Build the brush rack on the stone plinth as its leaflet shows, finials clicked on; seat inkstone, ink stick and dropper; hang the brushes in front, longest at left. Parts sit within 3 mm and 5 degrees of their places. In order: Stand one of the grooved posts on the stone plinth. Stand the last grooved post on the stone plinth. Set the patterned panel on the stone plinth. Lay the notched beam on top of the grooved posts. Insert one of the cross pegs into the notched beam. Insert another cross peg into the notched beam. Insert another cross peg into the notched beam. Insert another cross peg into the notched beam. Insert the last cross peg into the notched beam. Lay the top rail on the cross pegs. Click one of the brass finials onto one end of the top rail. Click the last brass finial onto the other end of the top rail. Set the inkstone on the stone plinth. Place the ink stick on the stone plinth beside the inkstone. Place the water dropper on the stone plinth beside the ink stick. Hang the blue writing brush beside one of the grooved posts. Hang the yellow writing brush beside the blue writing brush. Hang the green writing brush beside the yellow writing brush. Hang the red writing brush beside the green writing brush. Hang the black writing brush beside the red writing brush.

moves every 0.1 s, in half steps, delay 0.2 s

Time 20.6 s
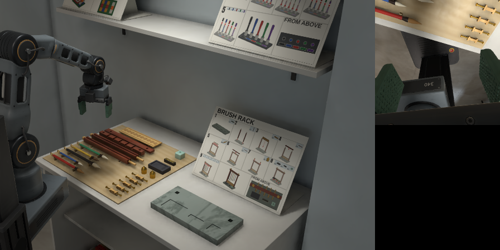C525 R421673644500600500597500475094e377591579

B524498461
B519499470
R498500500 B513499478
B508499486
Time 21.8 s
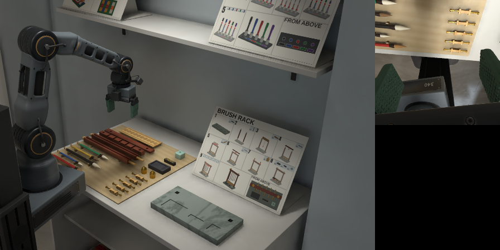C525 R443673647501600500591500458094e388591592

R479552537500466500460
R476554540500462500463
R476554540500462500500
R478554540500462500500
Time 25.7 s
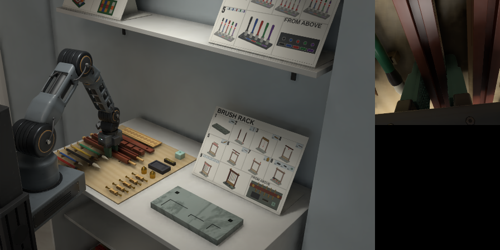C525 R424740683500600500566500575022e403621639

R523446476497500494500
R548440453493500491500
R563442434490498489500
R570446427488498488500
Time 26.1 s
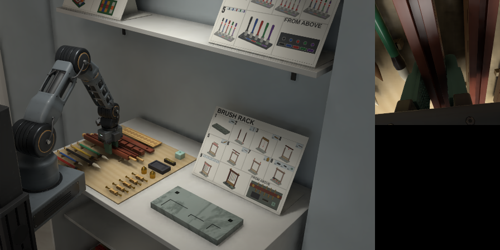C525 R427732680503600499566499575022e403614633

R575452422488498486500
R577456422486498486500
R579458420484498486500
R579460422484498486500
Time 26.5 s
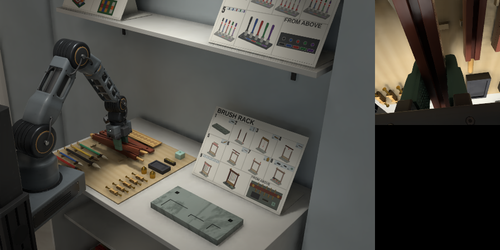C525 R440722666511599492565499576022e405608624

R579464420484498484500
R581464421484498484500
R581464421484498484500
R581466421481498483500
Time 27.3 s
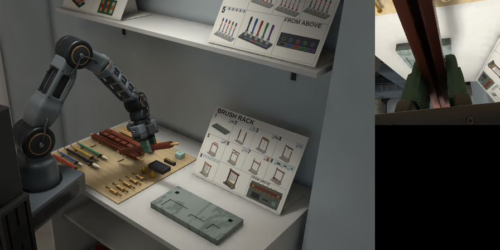C525 R476705629534589468564504577022e412602608

R583464421479500479500
R581462421480500477500
R583462421480500477500
R584462423478500475500
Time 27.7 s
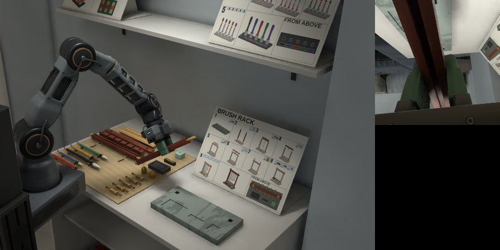C525 R493697612546577455565506576022e416603603

R584462423476500473500
R584462425478500473500
R584462425478500473500
R586464425478498471500
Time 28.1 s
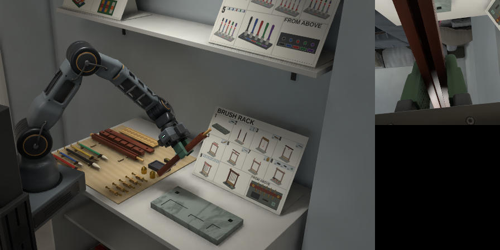C525 R508690597557562445566506575022e421605600

R586468427477498467500
R586470429477498467500
R585478431477498467500
R577486434477498467500
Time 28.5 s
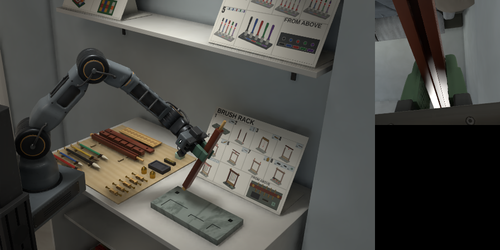C525 R526682581567539437567504574022e429610596

R570500439477500467500
R559512449481500470500
R538526468487498480500
R516532487
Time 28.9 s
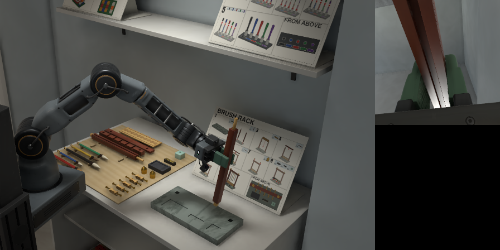C525 R542679567573511433567501574022e440621591

R504522499
hold
hold
hold
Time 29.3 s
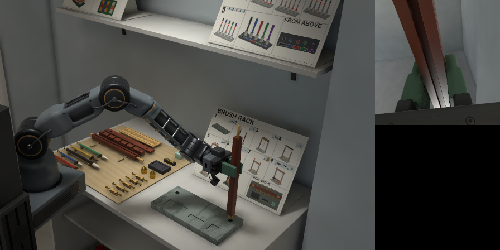C525 R547684562575500433567500575022e446630589

R500502500
R498504498500500498500
R497506496498500498500
R497510496
R498510498
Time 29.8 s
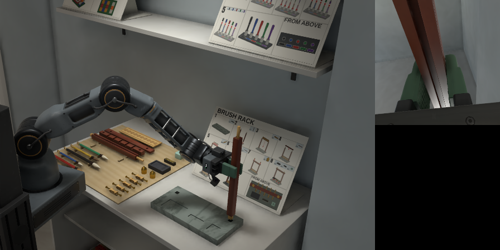C525 R547684562575500433567499575022e446630589

R500510500
R500512500
R500512500
R498510500
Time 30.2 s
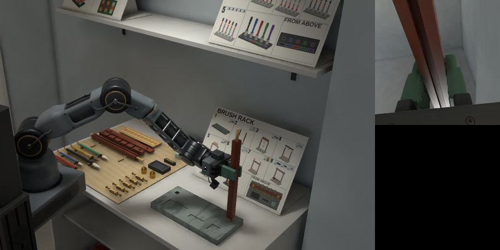C525 R547687562575499433567500575022e447632589

R500510500
R500512500
R500510500
hold
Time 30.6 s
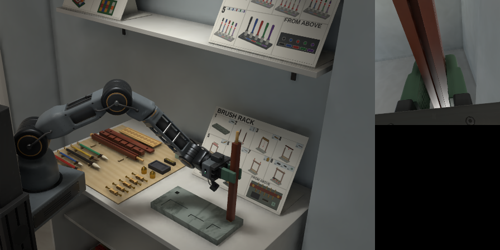C525 R547689562575499433567500575022e447633589

hold
R500502500500500500522
hold
hold
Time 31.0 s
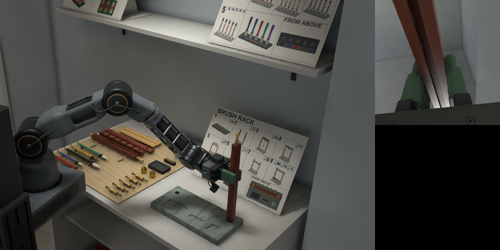C525 R547690562575499433567500575022e448634589

hold
hold
R500500500
hold
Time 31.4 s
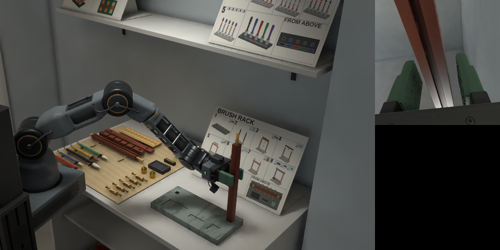C525 R547690562575499433567500575044e448634589

hold
hold
hold
hold
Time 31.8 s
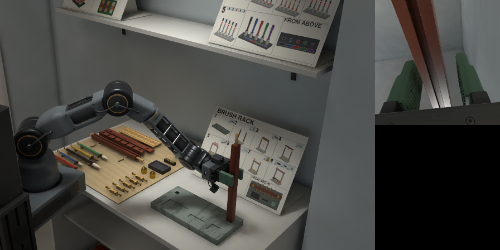C525 R547690562575499433567500575044e448634589

hold
R496498503500494500500
R491498507500486500500
R484494513500478500500
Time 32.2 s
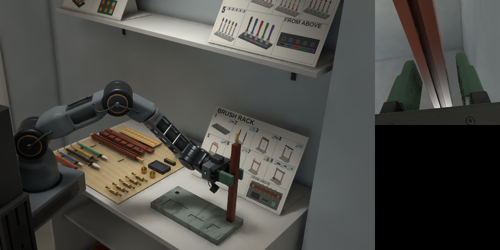C525 R547690562575499434566500575044e448634589

R476494518500470500492
R469492521498464502500
R459494526497464507500
R455494539492468513500
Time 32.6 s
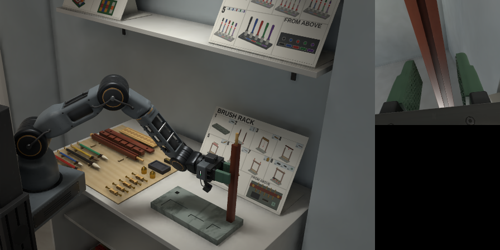C525 R543689565586499449551500586044e445628587

R451496554487472520500
R451496562483474523500
R449498564481476523500
R449498566481476523500
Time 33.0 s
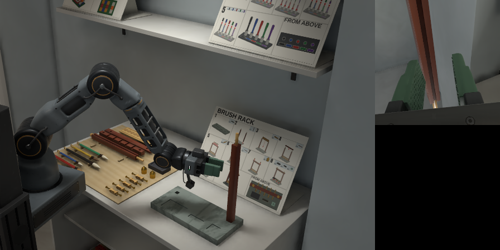C525 R533689574595507469530511595036e438618586

R449500568481474525500
R450500570481474525500
R450500570481474523500
R448502572481474523500
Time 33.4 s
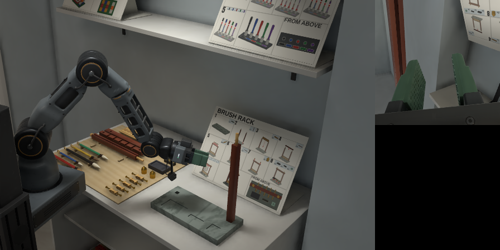C525 R521688591597522487506530595036e426607590

R450502570481476523500
R450504570481474521500
R450506570481472521500
R449506568483472521500
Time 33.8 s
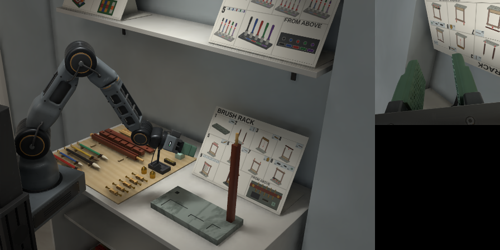C525 R511689604593536499486541590036e419602592

R449508568483474523500
R447510568483472523500
R449510568485470520500
R449512566485470520500
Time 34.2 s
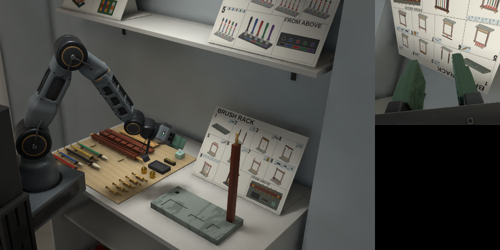C525 R500691619586551511462548579036e411598595

R447512566485470520500
R445512567487470520500
R445514565489470520500
R445516565489468520500
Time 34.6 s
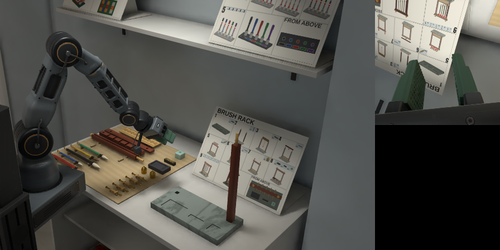C525 R489693633573564522439549562036e406596597

R445516565491466520500
R445514563493466519500
R443516563493466519500
R444516561495466519500
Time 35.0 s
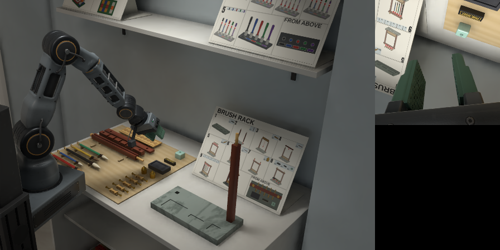C525 R477697647557576532420543542036e403596599

R446514559494466517500
R446514559496466517500
R446514559498464516500
R445518555500464516500
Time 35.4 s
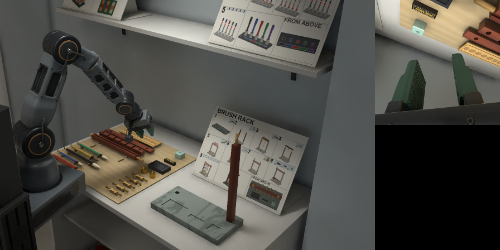C525 R465700660537584540407533518036e403597603

R447518552500464516500
R447520550500464516500
R451520550502464516500
R452520546504464516500
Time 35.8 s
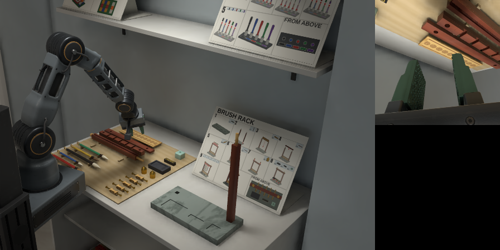C525 R454704672516587546403522492036e404599608

R452522544504464516500
R454526541504464516500
R458528541504464516500
R461528536506464515500
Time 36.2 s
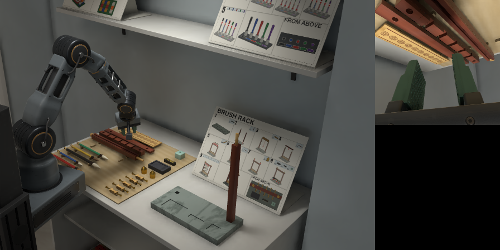C525 R443709682493587549406511467036e407603614

R461530534508464515500
R464532530508466513500
R467536525508466513500
R471544522508468513500
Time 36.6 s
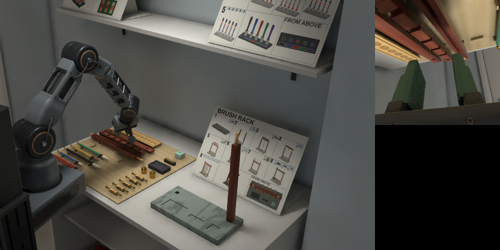C525 R435716689471583548418504443036e412610622

R476550518508472513500
R487546510505484507500
R494538503503492504500
R500522500
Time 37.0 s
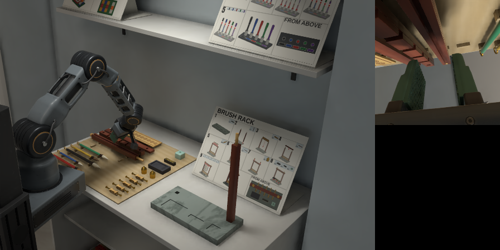C525 R429726694453577543433501426036e418623631

hold
hold
hold
R500516500
R502532500
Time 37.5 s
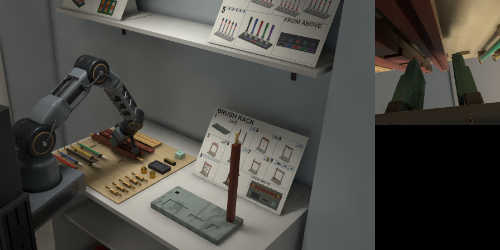C525 R429729694452577543434501425036e419625633

R502538500
R500532500502500498500
R500520498
hold
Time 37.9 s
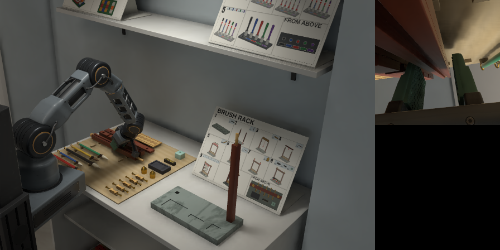C525 R429735694452577543434501425036e421630635

hold
R500500500500502500464
hold
hold
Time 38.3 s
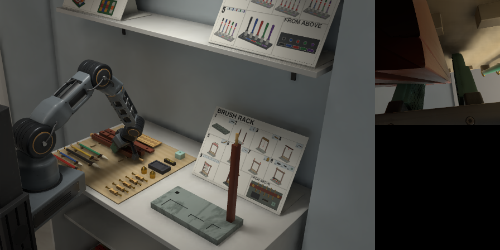C525 R429737694453577543434502425036e421630635

hold
hold
hold
hold
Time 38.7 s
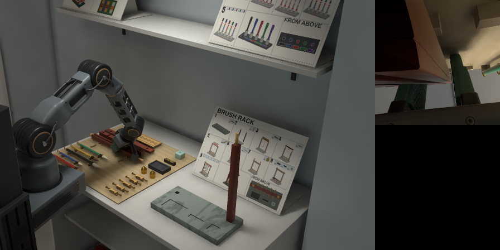C525 R429737694453577544433502426027e421630635

hold
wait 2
R500482500
R500464500498502502500
R507452493495510507500
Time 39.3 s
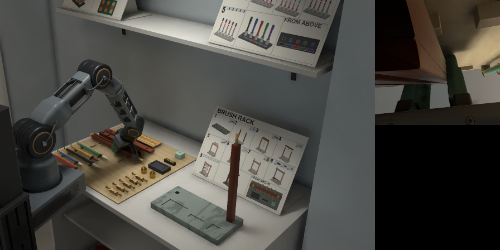C525 R429737694453577544433502426022e421629634

R514452486490522512500
R517454481486528516500
R519458477484530516500
R522462472484532516500
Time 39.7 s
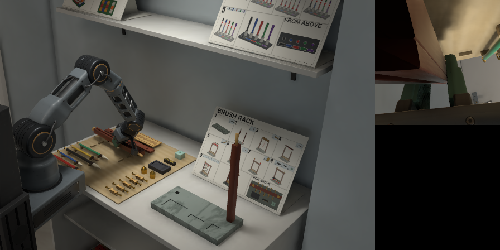C525 R431729693453576545427496431022e420624631

R524464470485532518500
R523468466485530518500
R525468464485530518500
R527470462484530516500
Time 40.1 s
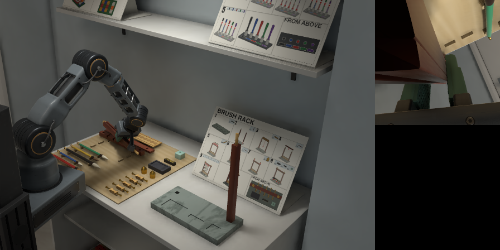C525 R436719686454575547414477454022e420617623

R528472459484530516500
R528474457485530518500
R530474455485530518500
R529476453482530517500
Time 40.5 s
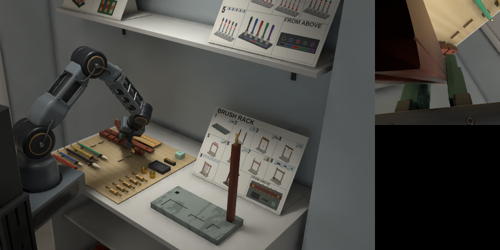C525 R441714678456575549410463475022e420613618

R529476451483530519500
R529478451483530519500
R531478451483528519500
R531478451483528519500
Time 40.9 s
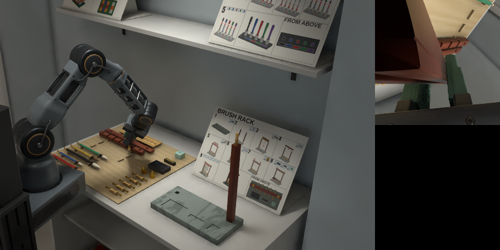C525 R448708667457575550415448504022e421609610

R531478453485530518500
R529480453485530518500
R529482453483528519500
R530480455483528519500
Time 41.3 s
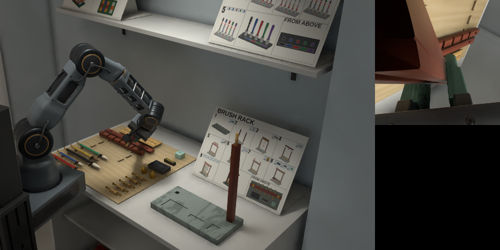C525 R453704658457575550425440526022e422607605

R530480455483530519500
R530480455485530518500
R530480457485528520500
R530480459483528521500
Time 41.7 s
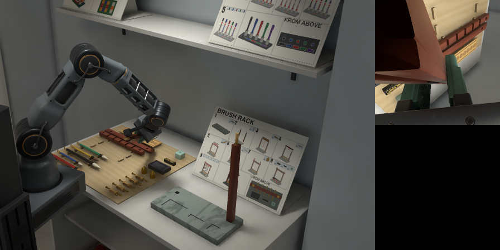C525 R460700648457575550442435549022e422606600

R530480459483528521500
R528480459483528521500
R529480461483528521500
R531480463485528520500
